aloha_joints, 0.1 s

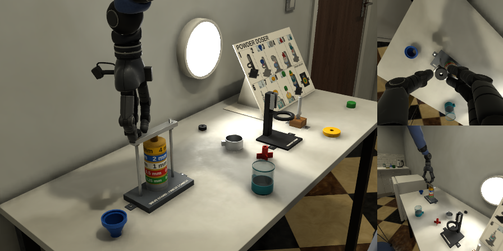R joints 135 -1 -138 100 -36 36 -122, 742 88 207, 1 -1 -100, 66 -75 1, 30, tips 0 -27 176, 15 26 178, -15 26 178. Torso joints 619. Base. Camera -2 564 604, 69 -60 -41, -66 -75 -2
[2.359, -0.015, -2.409, 1.753, -0.632, 0.636, -2.132, 0.20, 0.000, -0.027, 0.176, 0.015, 0.026, 0.178, -0.015, 0.026, 0.178, 0.619, 0.000, 0.000, 0.000]

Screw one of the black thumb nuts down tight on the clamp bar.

[2.396, -0.049, -2.477, 1.762, -0.518, 0.652, -2.547, 0.16, 0.000, -0.023, 0.176, 0.015, 0.021, 0.178, -0.015, 0.022, 0.178, 0.620, 0.000, 0.000, 0.000]
